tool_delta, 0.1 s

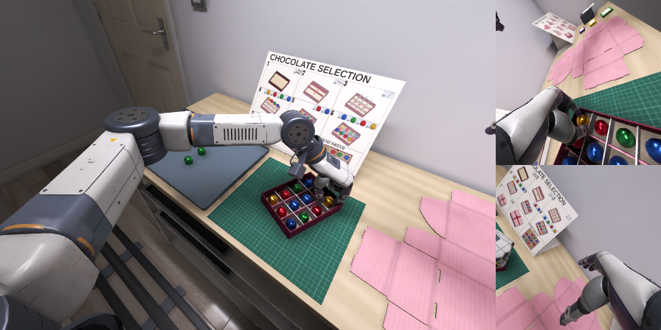R 420 206 245, 0 100 0, 27 0 96, 96, tips 15 -12 123, 21 106 124, 4 106 125, -13 107 122, -28 104 102. L 213 438 322, 9 100 -3, -95 9 28, 10, tips 15 -29 124, 15 -63 126, 7 -45 63, -10 -42 56, -22 -42 51. Base. Head 15 44. Camera 477, 0 70 72, 100 0 0

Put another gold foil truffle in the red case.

R500500500 L500501503500499501490t501487496i502512496m500500500r500500500l500500500 B500500500
